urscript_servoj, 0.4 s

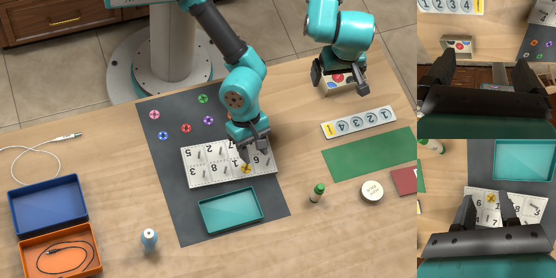R joints -26 56 81 -45 27 39, 786 72 136, 47 17 -87, 34 -94 0, 40. L joints -7 31 86 -22 66 16, 661 291 250, 0 0 -100, 0 -100 0, 94. Camera 1470 -258 1693, -42 13 -90, 17 98 6
servoj([-0.4509, 0.9733, 1.4194, -0.7818, 0.4792, 0.6721]) # right
rq_move(146) # right
servoj([-0.1169, 0.5497, 1.5070, -0.3805, 1.1554, 0.2842]) # left
rq_move(0) # left

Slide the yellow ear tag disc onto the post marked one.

halt
